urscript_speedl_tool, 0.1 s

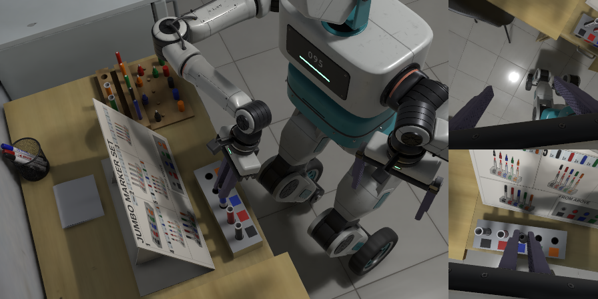R -81 1275 716, -32 94 -14, -40 0 92, 17. L 269 1092 583, 0 100 0, -84 0 54, 128. Base. Camera 1398, -5 84 55, 100 6 0

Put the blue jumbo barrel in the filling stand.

speedl(in_tool([-0.017, 0.001, 0.047, 0.00, 0.00, 0.00]), a=5) # right
rq_move(255) # right
speedl(in_tool([0.000, 0.000, 0.000, 0.00, 0.00, 0.00]), a=5) # left
rq_move(0) # left
set_base([0.000, 0.000, 0.00])
